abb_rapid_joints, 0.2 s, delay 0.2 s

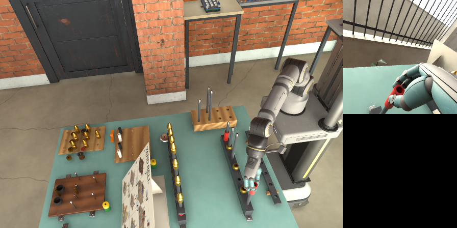R joints -38 37 10 68 12 35 4, 446 480 196, -20 29 -94, 77 64 3, 13, tips 13 26 104, 20 51 105, 5 53 106. Torso joints 550. Base. Camera 755 892 1070, -5 -68 -73, -99 12 -5
MoveAbsJ [-38.3,37.2,10.5,67.9,12.0,34.5,3.8], vmax, fine, tool0;
g_MoveTo 13.3;
Set_thumb [12.9,26.2,104.4];
Set_index [19.9,50.8,104.5];
Set_middle [5.0,53.4,105.7];
Set_torso [550.0];
Set_base [0.0,0.0,0.0];

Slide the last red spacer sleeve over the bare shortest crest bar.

MoveAbsJ [-36.2,42.7,13.3,74.6,13.5,22.9,-0.9], vmax, fine, tool0;
g_MoveTo 0.0;
Set_thumb [11.8,32.5,103.3];
Set_index [19.6,49.3,104.0];
Set_middle [4.9,48.4,103.8];
Set_base [0.1,0.1,0.0];
